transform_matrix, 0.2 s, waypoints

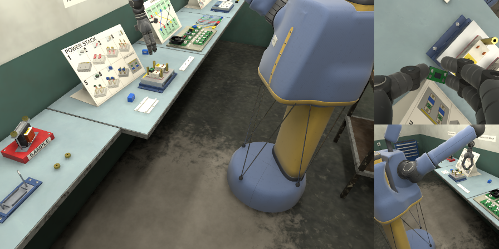R 788 -267 964, -24 5 -97, -24 96 11, 19, tips 0 -22 176, 15 15 176, -15 24 178. Base. Camera 751 1184 1579, -10 -77 -63, -99 11 3
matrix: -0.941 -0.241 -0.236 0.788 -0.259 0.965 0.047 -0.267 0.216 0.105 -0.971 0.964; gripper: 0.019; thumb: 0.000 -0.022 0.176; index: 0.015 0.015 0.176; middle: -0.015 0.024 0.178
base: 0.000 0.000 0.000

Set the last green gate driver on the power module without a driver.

matrix: -0.953 0.078 -0.294 0.763 0.042 0.991 0.127 -0.217 0.301 0.109 -0.947 0.958; gripper: 0.004; thumb: 0.000 -0.018 0.175; index: 0.015 0.016 0.176; middle: -0.015 0.016 0.176
